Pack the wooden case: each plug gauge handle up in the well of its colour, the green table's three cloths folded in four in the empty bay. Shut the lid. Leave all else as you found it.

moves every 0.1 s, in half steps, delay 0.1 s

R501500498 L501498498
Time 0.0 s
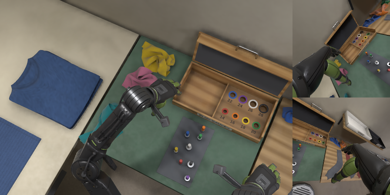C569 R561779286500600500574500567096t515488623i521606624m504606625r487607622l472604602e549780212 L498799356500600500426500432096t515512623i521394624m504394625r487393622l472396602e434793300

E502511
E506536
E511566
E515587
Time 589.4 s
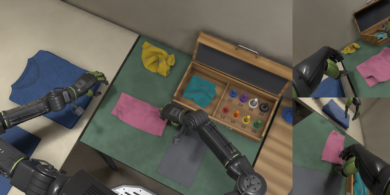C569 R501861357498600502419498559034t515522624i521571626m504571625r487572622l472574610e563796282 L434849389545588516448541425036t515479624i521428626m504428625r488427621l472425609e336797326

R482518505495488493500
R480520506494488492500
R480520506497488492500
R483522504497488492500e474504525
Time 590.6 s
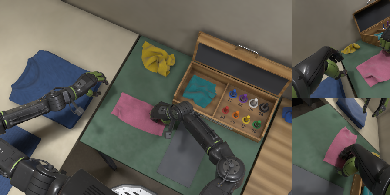C569 R494875360511599494410513542034t515522624i521571626m504571625r487572622l472574610e549801294 L434849389545588516448541425036t515479624i521428626m504428625r488427621l472425609e336797326

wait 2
R501500497
R501504497
R501506497
R501506497
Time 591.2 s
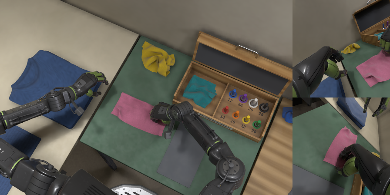C569 R494876360511599494410512542034t515522624i521571626m504571625r487572622l472574610e549801294 L434849389545588516448541425036t515479624i521428626m504428625r488427621l472425609e336797326

R501506497
R501506497
R501504497
R501502497
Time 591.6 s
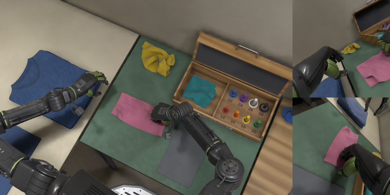C569 R494877360511599494410512542034t515522624i521571626m504571625r487572622l472574610e549803294 L434849389545588516448541425036t515479624i521428626m504428625r488427621l472425609e336797326

hold
R501498497
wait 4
Ri500501500
hold
hold
R497498499
R494498499
R494498499
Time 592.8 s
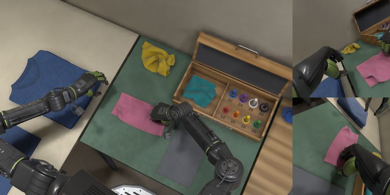C569 R493878360511599494410512542034t515522624i521571625m504571625r487572622l472574610e548803294 L434849389545588516448541425036t515479624i521428626m504428625r488427621l472425609e336797326

R496498501
R496498501
R496498501
R496498501
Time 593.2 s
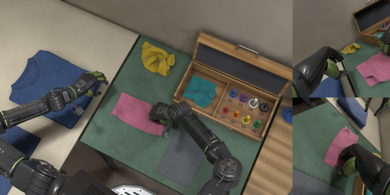C569 R492878361511599494410512542034t515522624i521571625m504571625r487572622l472574610e548803295 L434849389545588516448541425036t515479624i521428626m504428625r488427621l472425609e336797326

hold
R499498498
hold
Ri500501499
hold
R501498497502500503500i500501500
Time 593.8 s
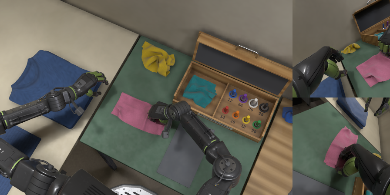C569 R491878361511599494410512542034t515522624i521571625m504571625r487572622l472574610e547803296 L434849389545588516448541425036t515479624i521428626m504428625r488427621l472425609e336797326

R502500496506500508500i500500501
R504502495506500513500
R504500495506500513500i500499500
R504500495506500513500
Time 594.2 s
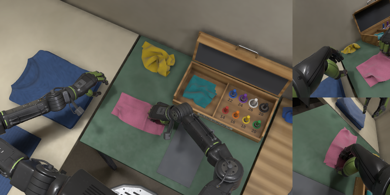C569 R491878361505600497410506543035t515522624i521572626m504571625r487572622l472574610e549805293 L434849389545588516448541425036t515479624i521428626m504428625r488427621l472425609e336797326

R503502498506500513500
R503502498504500509500
hold
R501500497501500502500
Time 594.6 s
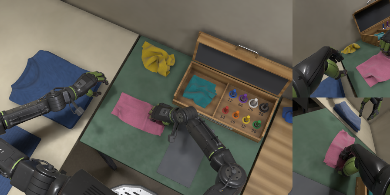C569 R492878361497600501410497543034t515522624i521571625m504571625r487572622l472574610e551809290 L434849389545588516448541425036t515479624i521428626m504428625r488427621l472425609e336797326

R501500497
hold
hold
hold
R501502497
hold
R501504497
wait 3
Rt499500501
hold
hold
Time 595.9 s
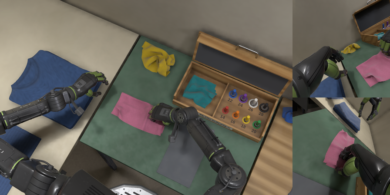C569 R491878362496600502410496543035t515522625i521571625m504571625r487572622l472574610e551809290 L434849389545588516448541425036t515479624i521428626m504428625r488427621l472425609e336797326

R502504496
Rt499501500
hold
R502504496499500498500
R501504497499500496500
R499504498499500496500t499500499
R501504497497500495500
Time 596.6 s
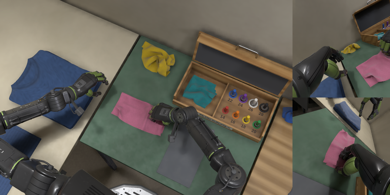C569 R492878361498600501410498543034t515523625i521571625m504571625r487572622l472574610e551809290 L434849389545588516448541425036t515479624i521428626m504428625r488427621l472425609e336797326

R501504497t499500499
hold
Rm500501500
Rt501500500
R502504496
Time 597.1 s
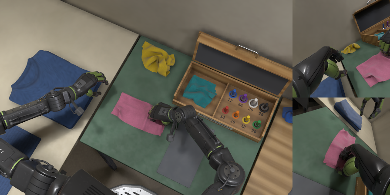C569 R491878362500600500410500543033t514522624i521571625m504571625r487572622l472574610e550808291 L434849389545588516448541425036t515479624i521428626m504428625r488427621l472425609e336797326

hold
R502504496501500497500i500501501m500501501
hold
hold
R502506496
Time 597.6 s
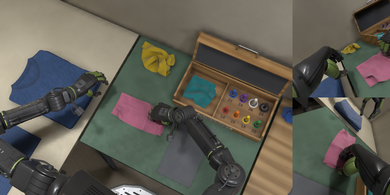C569 R491878362500600500410500543034t515522624i521571626m504571625r487572622l472574610e550808291 L434849389545588516448541425036t515479624i521428626m504428625r488427621l472425609e336797326

Rm500501500
R501506497
Rm500502500
R498504497
R496504498i500502500
R498504497500500500500
R501504497
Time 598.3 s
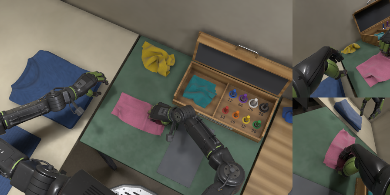C569 R491878362500600500410500543034t515522624i521569625m504572625r487572622l472574610e550808292 L434849389545588516448541425036t515479624i521428626m504428625r488427621l472425609e336797326

R501504497501500502500i500504501m500500501
R501504497502500503500
Rt500500501i500504501
hold
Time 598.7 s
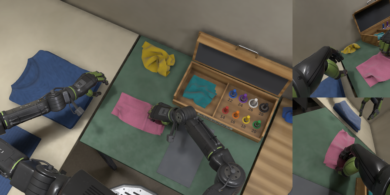C569 R491878362498600501410498543035t515522624i521572626m504572626r487572622l472574610e550809291 L434849389545588516448541425036t515479624i521428626m504428625r488427621l472425609e336797326

Rt499500501
hold
Ri500499499m500500499
R501504494i500498499
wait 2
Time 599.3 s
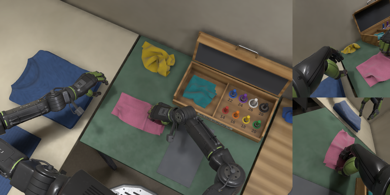C569 R491878362499600501410498543035t515522625i521572625m504572625r487572622l472574610e550809291 L434849389545588516448541425036t515479624i521428626m504428625r488427621l472425609e336797326

Rt500503499m500499500r500498500
R501504497t500507499i500496500m500496500r500494500l500496500
R497504499
R494502499t500505500i500496500m500496500r500494500l500496500
R493504500t500505500i500496500m500496500r500494500l500495500
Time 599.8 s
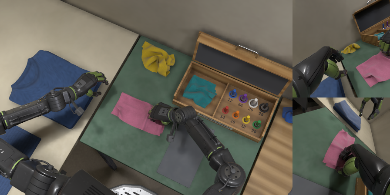C569 R491878362499600501410498543030t515524624i521569625m504569625r487567622l472571610e550809291 L434849389545588516448541425036t515479624i521428626m504428625r488427621l472425609e336797326

R493504500t500505500i500496500m500496500r500494500l500495500
R493504497t500507499i500496500m500496500r500494500l500494499
R494504499t500508499i500496500m500496500r500494500l500494499
R494502499498498501500t500508499i500496500m500496500r500494500l500494500
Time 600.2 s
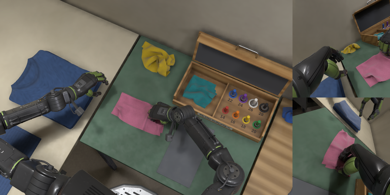C569 R490878362499600501410499543025t515524625i521564625m504564625r487561622l472565609e549809292 L434849389545588516448541425036t515479624i521428626m504428625r488427621l472425609e336797326

R494502499i500496500m500496500r500494500
R494504499500500500500t500506500i500496500m500496500r500494500l500495500
R494504499t500506500i500496500m500496500r500494499l500494500
R494504499i500496500m500496500r500494499l500494500
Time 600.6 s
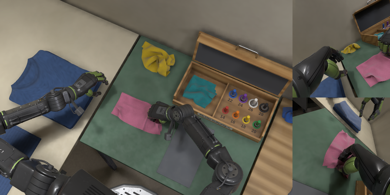C569 R488878363499600500410499543015t514530625i521559625m504559625r487553622l472559609e548809292 L434849389545588516448541425036t515479624i521428626m504428625r488427621l472425609e336797326

R496504498t501509499i500495500m500495500l501495500
Rt501510499i500495500m500495500l501494500
R498502497i500495500m500495500
Rt500509499i500495500m500495500
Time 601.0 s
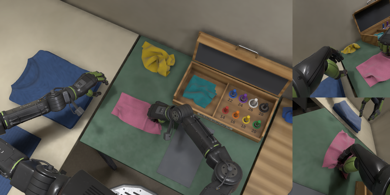C569 R488878363499600501410499543006t515533625i521555626m504554625r487548621l472552609e548809293 L434849389545588516448541425036t515479624i521428626m504428625r488427621l472425609e336797326

R498504497t500509499i500494499m500495500
Rt500507499i500496499m500499500
Rt502521493i499490496m500495497
Rt504534485i498483493m501491495
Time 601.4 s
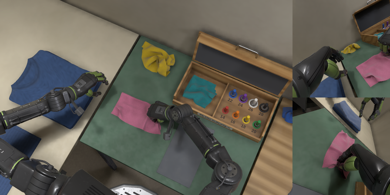C569 R488878363499600501410499543000t514536626i521551626m504551626r487547621l473549609e548809293 L434849389545588516448541425036t515479624i521428626m504428625r488427621l472425609e336797326

Rt506542478i498479490m501488494
hold
Ri497479490
Ri498478489
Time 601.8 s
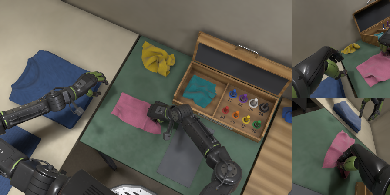C569 R488878363499600501410499543000t515539625i521551626m502550626r487547621l473549609e548809293 L434849389545588516448541425036t515479624i521428626m504428625r488427621l472425609e336797326

Rt505540479
R501502494m503491495
hold
hold
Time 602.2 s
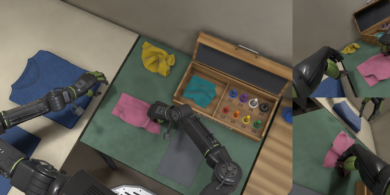C569 R488878363499600501410498543000t516541625i522552626m504548625r487547621l473549609e548809293 L434849389545588516448541425036t515479624i521428626m504428625r488427621l472425609e336797326

R499504496m500489494
hold
hold
hold
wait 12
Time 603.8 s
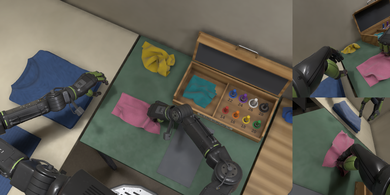C569 R488878364499600501410498543000t517541625i522553626m507549625r487547621l473549609e548809293 L434849389545588516448541425036t515479624i521428626m504428625r488427621l472425609e336797326

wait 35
R499494496
R499488496
R498486497m498489494
R498482497
R499480498
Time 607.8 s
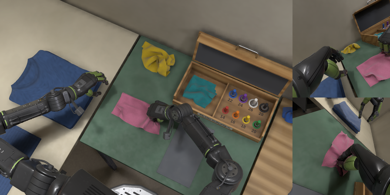C569 R487877363499600501410499543000t517541625i522553626m507549625r487547621l473549609e548808293 L434849389545588516448541425036t515479624i521428626m504428625r488427621l472425609e336797326

R499478498
R499480498
R501482497
R501488497
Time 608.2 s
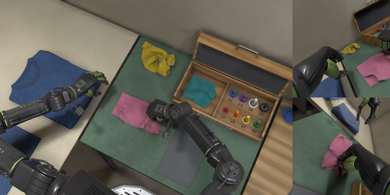C569 R487873363499600501410499543000t517541625i522553626m505548625r487547621l473549609e549806293 L434849389545588516448541425036t515479624i521428626m504428625r488427621l472425609e335797326

hold
hold
hold
hold
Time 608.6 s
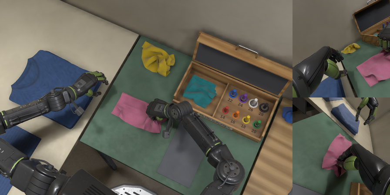C569 R487871364499600500410499543000t517541625i522553626m505548625r487547621l473549609e549806293 L434849389545588516448541425036t515479624i521428626m504428625r488427621l472425609e335797326

hold
hold
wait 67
R503498498 L504500492
R505498497 L509504489503502501500
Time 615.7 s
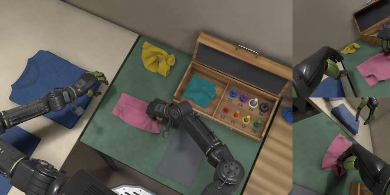C569 R487871364499600500410499543000t516542625i522553626m505548625r487547621l473549609e549806293 L434849389545588516448541425036t515479624i521428626m504428625r488427621l472425609e336797326

R507500495501502502500 L515510483506506501500
R509500496 L519514478507508500500
R513500494501500502500 L522518475507508500500
R513502494502500503500 L524520471507508500500
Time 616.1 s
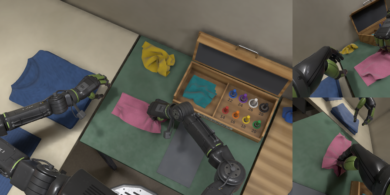C569 R488872363498600501410498543000t516542625i522553626m505548625r487547621l473549609e550806292 L437851386546587518446543428036t515479624i521428626m504428625r488427621l472425609e336800326

R513502494 L526520470508508502500
R514502495502502503500 L526520470508510502500
R514502495 L525520473510510500500
R513504494501500504500 L526522470509508499500
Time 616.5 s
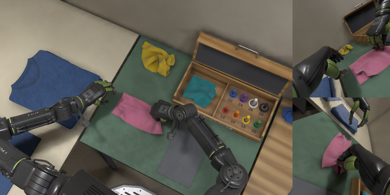C569 R491873363496600502410496544000t516542625i522553626m505548625r487547621l473549609e552807290 L442856381547586520441547434036t515479624i521428626m504428625r488427621l472425609e338807325

R513502494501500504500 L524524471507508500500
R513504494 L524526474508510502500
R513504494502500503500 L520528476508510502500
R511506495 L515532480507508500500
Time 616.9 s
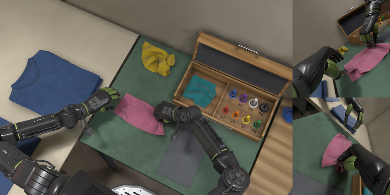C569 R493874362494600503411493544000t516542625i522553626m505548625r487547621l473549609e553809288 L447861375548585522437551442036t515479624i521428626m504428625r488427621l472425609e340816322

R510504493502500503500 L510532483507506500500
R508502494 L510528486506506501500
R508502494501500502500 L507520488504506502500
R507502495501500502500 L504512492503504501500
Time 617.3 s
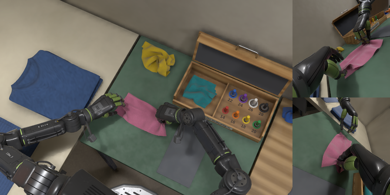C569 R495875361492600504411491544000t516542625i522553626m505548625r487547621l473549609e554811286 L450868372549584524434554448036t515479624i521428626m504428625r488427621l472425609e342823319

L502506496
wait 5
L501496497
hold
hold
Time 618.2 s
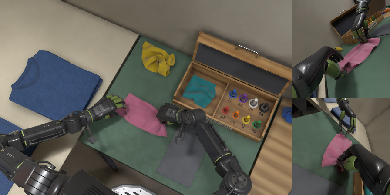C569 R496876361491599504411490544000t516542625i522553626m505548625r487547621l473549609e555812285 L451870372550584524433554450036t515479624i521428626m504428625r488427621l472425609e342824319

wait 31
L507498500
L513498501
L519496504
L525498505
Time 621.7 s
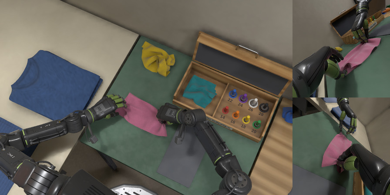C569 R496876361491599504411490544000t516542625i522553626m505548625r487547621l473549609e555812285 L452870372549584524433554450036t515479624i521428626m504428625r488427621l472425609e343824320

L525500505
L522502504
L517504503
L511504502
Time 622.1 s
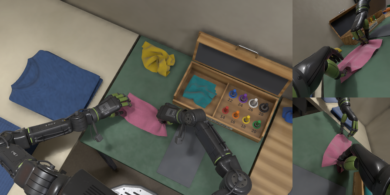C569 R496876361491599504411490544000t516542625i522553626m505548625r487547621l473549609e555812285 L457871374549584524433554450036t515479624i521428626m504428625r488427621l472425609e347827323

L506502498
L503500498
hold
hold
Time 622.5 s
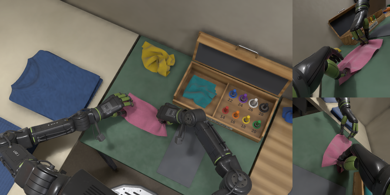C569 R496876361491599504411490544000t516542625i522553626m505548625r487547621l473549609e555812285 L459872374549584524433554450036t515479624i521428626m504428625r488427621l472425609e349828323

hold
L501498497
L501502497
L501504497
L501506497
L501506497
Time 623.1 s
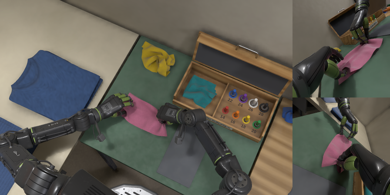C569 R496876361491599504411490544000t516542625i522553626m505548625r487547621l473549609e555812285 L459873374550584524433554450036t515479624i521428626m504428625r488427621l472425609e349829323

L501506497
L499506498
L501496497
hold
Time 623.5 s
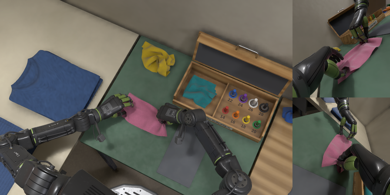C569 R496875361491599504411490544000t516542625i522553626m505548625r487547621l473549609e555812285 L459874374550583524433554450034t515478624i521428626m504428625r488427621l472425609e349830322

hold
hold
hold
hold
L495498496
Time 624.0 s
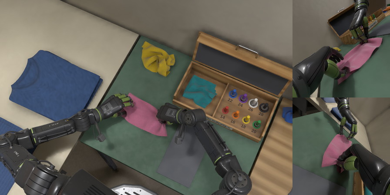C569 R496876361491599504411490544000t516542625i522553626m505548625r487547621l473549609e555812285 L459874374549584524433554450036t515479624i521428626m504428625r488427621l472425609e349829323

L491498494
L490498492
L490498492
L490498492
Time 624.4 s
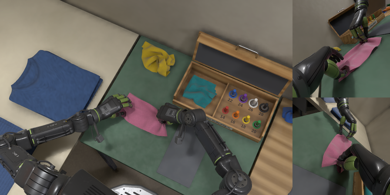C569 R496876361491599504411490544000t516542625i522553626m505548625r487547621l473549609e555812285 L457874373550584524433554450036t515479624i521428626m504428625r488427621l472425609e348829322

L490498492
L490498492
L491498494
L493498493
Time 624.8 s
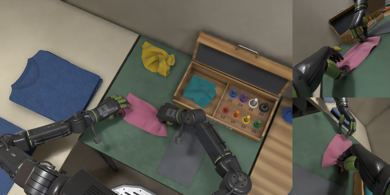C569 R496876361491599504411490544000t516542625i522553626m505548625r487547621l473549609e555812285 L454874372550583524433554450036t515479624i521428626m504428625r488427621l472425609e346828320

L490498492
L490498492503500501500
L490498492
L492496491
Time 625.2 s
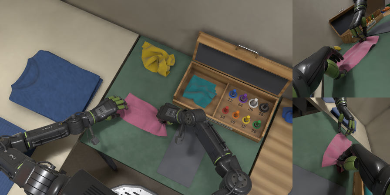C569 R496876361491599504411490544000t516542625i522553626m505548625r487547621l473549609e555812285 L452874371549583525433555450036t515479624i521428626m504428625r488427621l472425609e344827318

L491498494
L495498496
hold
hold
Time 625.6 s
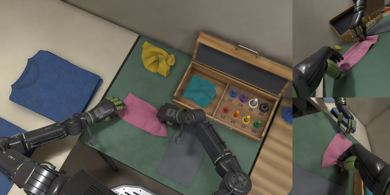C569 R496876361491599504411490544000t516542625i522553626m505548625r487547621l473549609e555812285 L451874371549583525433555450036t515479624i521428626m504428625r488427621l472425609e343827316

R502496496t504537480i497476489 L501494497
R504494495t502525487i498485493m500498497r500506501l498505501 L498490497
R507492495t500501497i499504500m499511500r500511501l498516501 L496484498
R507492495t499484499i499515499m499520500r500521501l500522500 L494482499
R507490495t498479500i499517499r500515500l501518499 L494480499
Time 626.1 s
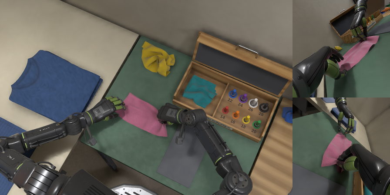C569 R497875361491599504411490544000t516542624i522555627m504551624r487552622l471554610e555811285 L450872371549583525433555450036t515479624i521428626m504428625r488427621l472425609e342826317

R508490494t499480501i500516499m500514500r501508499l501509499 L493480497
R508492494t499491500i500506499m500506500r500506499l501504499 L493480497
R507492493t500499500i500501500 L494480499
R505492494r500504500 L494484499
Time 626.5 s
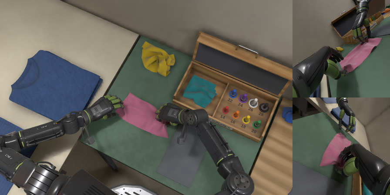C569 R498874360491599504411490544034t515522624i521572625m504570625r488567621l472572609e556811284 L448868371549583525433555450036t515479624i521428626m504428625r488427621l472425609e340822317

R505494497 L496488498
hold
R501496497
hold
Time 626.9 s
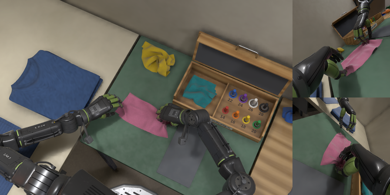C569 R499873360491599504411490544033t515523624i521571625m504571625r488571621l473573609e557810283 L447866371549583525433555450036t515479624i521428626m504428625r488427621l472425609e339820318

hold
R501490497 L497494502
R499480498499500498500 L490490507498502501500
R496468501 L482484510497504502500
